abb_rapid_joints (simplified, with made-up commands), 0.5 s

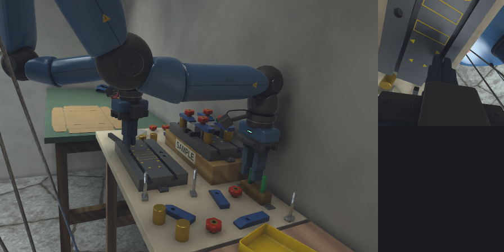R joints 1 24 68 0 -92 -1, 580 -227 767, 0 0 -100, -1 -100 0, 28. L joints -32 -7 108 0 -102 -41, 345 48 775, 0 0 -100, -96 -28 0, 6. Torso joints 671. Base. Camera 141 -702 1046, 45 85 -27, 89 -45 8
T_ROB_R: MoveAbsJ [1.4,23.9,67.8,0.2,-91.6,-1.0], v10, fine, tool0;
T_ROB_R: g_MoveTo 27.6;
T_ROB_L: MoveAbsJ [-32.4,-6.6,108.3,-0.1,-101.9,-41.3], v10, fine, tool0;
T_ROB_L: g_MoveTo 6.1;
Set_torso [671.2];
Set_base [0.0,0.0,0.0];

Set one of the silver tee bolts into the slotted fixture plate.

T_ROB_R: MoveAbsJ [1.4,24.0,67.2,0.2,-91.1,-1.0], v10, fine, tool0;
T_ROB_R: g_MoveTo 0.0;
T_ROB_L: MoveAbsJ [-33.4,-6.0,107.7,0.1,-101.9,-40.3], v20, fine, tool0;
T_ROB_L: g_MoveTo 21.1;
Set_base [0.1,0.1,0.0];
